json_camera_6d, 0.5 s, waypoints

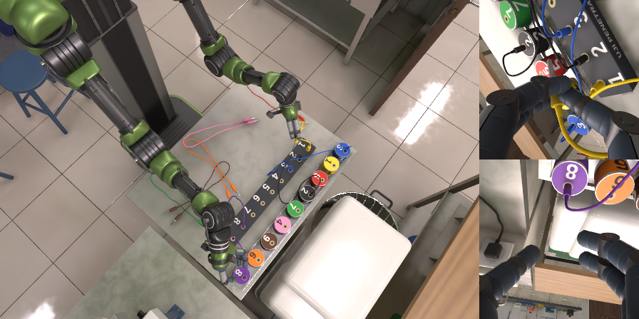R -7 356 1091, 38 63 68, 44 -77 46, 36, tips 0 -27 146, 12 26 147, -12 26 146. L 211 -90 1296, 27 82 50, 1 -52 85, 0, tips 0 8 143, 12 2 142, -12 -13 147. Base. Camera 1369, 1 -33 -94
{"right": {"position": [-0.007, 0.356, 1.091], "rotation": [-0.811, -0.123, 0.572, 0.441, -0.770, 0.460], "gripper": 0.036, "thumb": [0.000, -0.027, 0.146], "index": [0.012, 0.026, 0.147], "middle": [-0.012, 0.026, 0.146]}, "left": {"position": [0.211, -0.090, 1.296], "rotation": [-0.963, 0.226, 0.149, 0.010, -0.520, 0.854], "gripper": 0.000, "thumb": [0.000, 0.008, 0.143], "index": [0.012, 0.002, 0.142], "middle": [-0.012, -0.013, 0.147]}, "base": [0.000, 0.000, 0.000]}

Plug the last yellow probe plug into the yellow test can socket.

{"right": {"position": [-0.007, 0.356, 1.091], "rotation": [-0.811, -0.123, 0.572, 0.441, -0.771, 0.460], "gripper": 0.036, "thumb": [0.000, -0.027, 0.146], "index": [0.012, 0.026, 0.147], "middle": [-0.012, 0.026, 0.147]}, "left": {"position": [0.332, -0.057, 1.270], "rotation": [-0.762, -0.194, 0.618, 0.505, -0.775, 0.380], "gripper": 0.000, "thumb": [0.000, -0.010, 0.134], "index": [0.012, 0.010, 0.138], "middle": [-0.012, 0.010, 0.136]}, "base": [0.000, 0.000, 0.000]}
